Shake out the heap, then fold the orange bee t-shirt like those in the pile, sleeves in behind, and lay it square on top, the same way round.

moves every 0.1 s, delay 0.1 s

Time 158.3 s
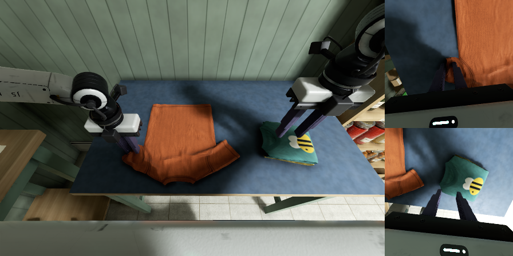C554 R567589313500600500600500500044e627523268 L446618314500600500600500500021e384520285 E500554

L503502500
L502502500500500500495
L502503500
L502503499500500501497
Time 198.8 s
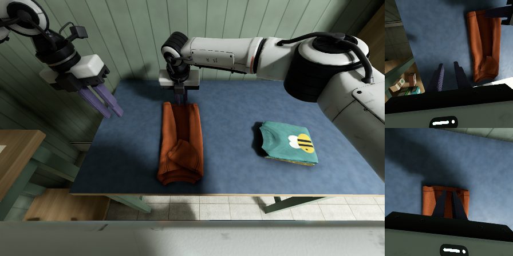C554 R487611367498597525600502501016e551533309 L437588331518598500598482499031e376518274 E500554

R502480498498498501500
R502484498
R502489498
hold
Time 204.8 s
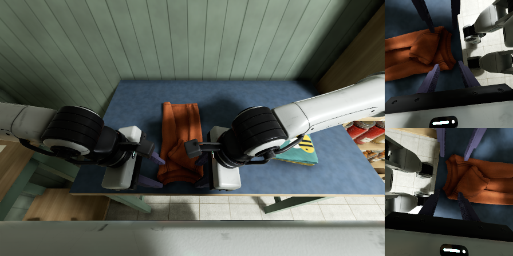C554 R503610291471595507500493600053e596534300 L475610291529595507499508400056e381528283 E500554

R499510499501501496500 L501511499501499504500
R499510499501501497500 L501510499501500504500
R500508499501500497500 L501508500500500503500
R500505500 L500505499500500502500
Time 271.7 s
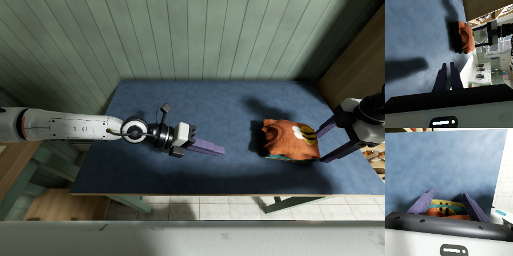C554 R610614316500600500482500402084e635540245 L522607308588547500547413486010e394550292 E500554

R506493499
R504491499500498500500
R503487499500496500494
R502482500500495500500
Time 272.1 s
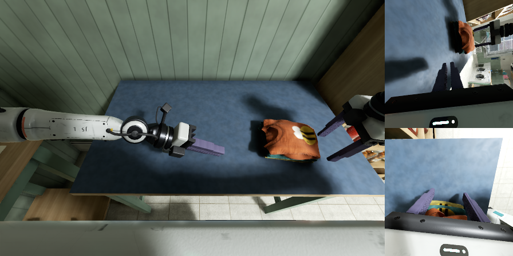C554 R612611315500600500485500401084e635539244 L522607308588547500547413486010e394550292 E500554

R501478500500494500488
R501475500499492500500
R501474499499491500486
R501474500500491500500
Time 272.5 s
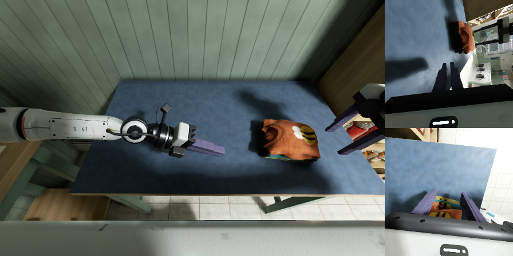C554 R613600315500600500496500400066e636537244 L522607308588547500547413486010e394550292 E500554

R501474500500491500495
R500476500500492500500
R500480500500493500500
R501486500500495500500
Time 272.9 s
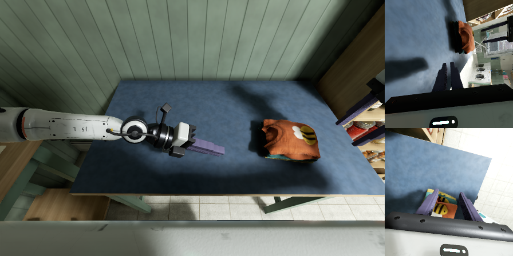C554 R613589315500600500509500400061e636536244 L522607308588547500547413486010e394550292 E500554

R500492500500497500500
R500496500
hold
hold
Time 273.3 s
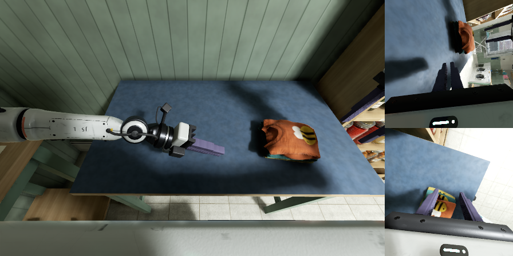C554 R613586315500600500513500401061e635536245 L522607308588547500547413486010e394550292 E500554

hold
L499499500501501500504
R500500500500499500500 L496497501502501501500
R499500500500498500500 L493493502503502503500
R499500500500498500500 L490490503505503504506
R499499500500498500500 L487489503507504505500
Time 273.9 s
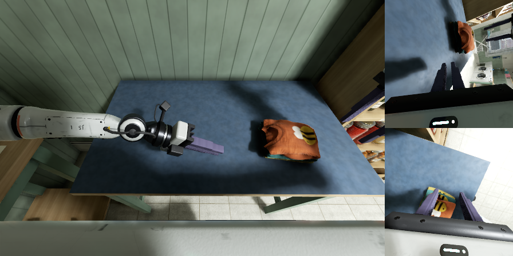C554 R613586315500600500514500401061e635536245 L520606309587549500548414483014e393548291 E500554

R499499500500497500497 L485487503508505506505
R499499499501496500500 L482485505508506507500
R499500499501496500500 L481483505509507507505
R499499499501495500500 L480483505510508508500
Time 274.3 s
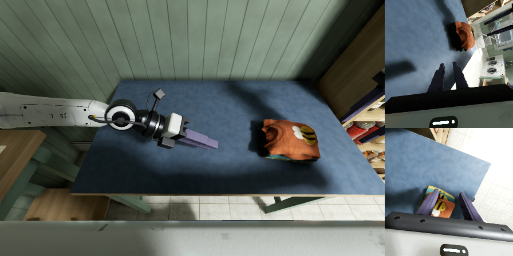C554 R613586315500600501519501402061e635536245 L514600310582557500554422469024e389540290 E500554

R499499499501495500500 L479484505510508508505
R499499499501494500500 L478484505510509508500
R498499499501494500500 L478485505510510508504
R498499499501494500500 L479486506510510508500
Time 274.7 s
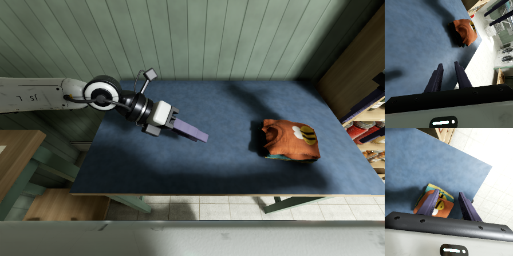C554 R612585314500600502527502404058e636535244 L504593313575566500558435451034e385533287 E500554

R498499499501493500500 L479488506509510508500
R498499499501493500500 L481491505509510507500
R498499499501493499500 L482494504508509506503
R498499499501492499500 L483495504508509506500
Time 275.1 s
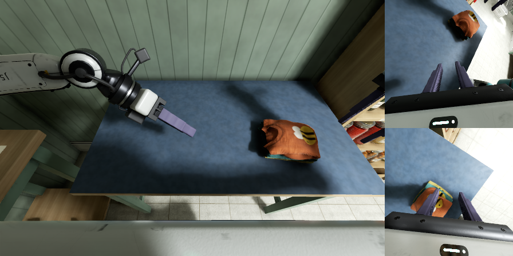C554 R611585314499600504536504407058e636535242 L495587315567574499555450434038e382528284 E500554

R498499499501492500497 L483497504507510505500
R498499499501492500500 L483498504507511505500
R498499499501492499500 L483498504508511506500
R497499499502491499500 L482497504508512506500
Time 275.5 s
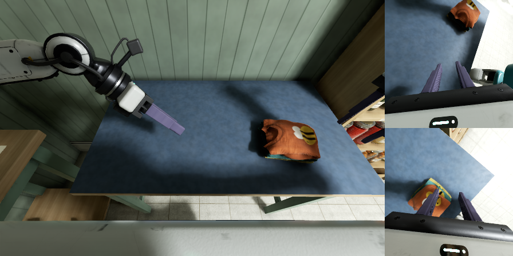C554 R610584314500600505548505412058e636534241 L487586317560580498548462420041e380527282 E500554

R497499499502491500500 L482498504508513505503e497494496
R498498498501492500500 L481498504508514505500
R498499498501492499500 L481498505507514506504
R498499499501491499500 L481499504507514506500
